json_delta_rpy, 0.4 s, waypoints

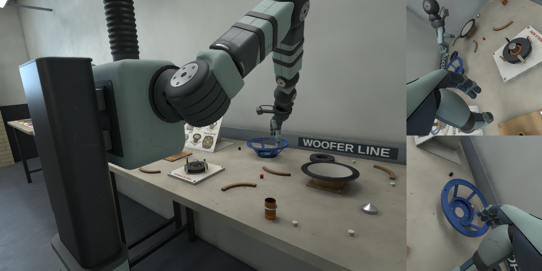R 570 -131 111, 0 1 -100, 82 58 0, 81, tips 13 -19 99, 18 97 99, 4 98 100, -11 98 97. L 415 256 169, 1 0 -100, -34 94 0, 35, tips 12 -16 105, 20 -63 106, 6 -63 106, -9 -34 55. Base. Camera -250 -530 351, 70 67 -23, 68 -73 -7

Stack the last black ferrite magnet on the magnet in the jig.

{"right": {"position": {"x": -3.3, "y": 0.9, "z": 2.2}, "rotation": {"roll": -0.1, "pitch": -0.2, "yaw": 0.1}, "thumb": {"thumb_x": -0.1, "thumb_y": 0.5, "thumb_z": 0.4}, "index": {"index_x": -0.1, "index_y": 0.1, "index_z": 0.0}, "middle": {"middle_x": 0.0, "middle_y": -0.7, "middle_z": 0.8}, "ring": {"ring_x": 0.1, "ring_y": 0.0, "ring_z": -0.1}}, "left": {"position": {"x": -3.1, "y": 0.4, "z": 1.3}, "rotation": {"roll": -0.1, "pitch": -0.2, "yaw": 0.0}, "thumb": {"thumb_x": 0.1, "thumb_y": -0.1, "thumb_z": 0.0}, "index": {"index_x": -0.1, "index_y": -0.3, "index_z": 0.0}, "middle": {"middle_x": 0.0, "middle_y": -0.5, "middle_z": 0.0}, "ring": {"ring_x": 0.0, "ring_y": 0.0, "ring_z": 0.1}}, "base": {"forward": 41.5, "left": -18.8, "turn_left": 0.3}}
